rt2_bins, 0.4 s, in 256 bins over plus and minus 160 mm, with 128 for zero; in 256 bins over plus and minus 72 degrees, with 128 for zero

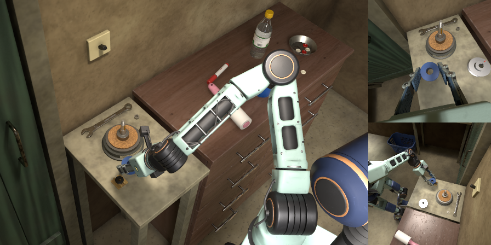R 507 1 977, 55 -18 -82, -31 -95 0, 53. Camera 82 629 2141, 25 -58 -78, -86 -51 10

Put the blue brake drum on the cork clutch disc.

0 168 86 165 128 128 128 182
